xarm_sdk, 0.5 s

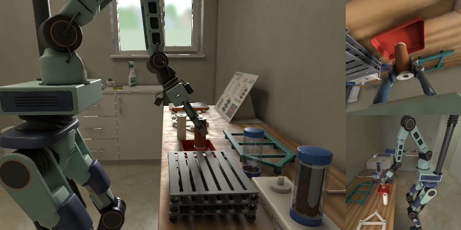R 476 58 110, 56 -4 -83, 7 100 -1, 40. Base. Camera 351 -767 354, 2 97 -23, 100 -3 -1
arm.set_servo_cartesian([475.9, 57.9, 109.9, -179.6, 34.2, 176.3])
arm.set_gripper_position(247)
base.move(0.0, 0.0, 0.0)

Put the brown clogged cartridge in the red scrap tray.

arm.set_servo_cartesian([475.6, 58.7, 77.8, -179.5, 34.2, 176.4])
arm.set_gripper_position(187)
base.move(-0.1, 0.0, 0.0)
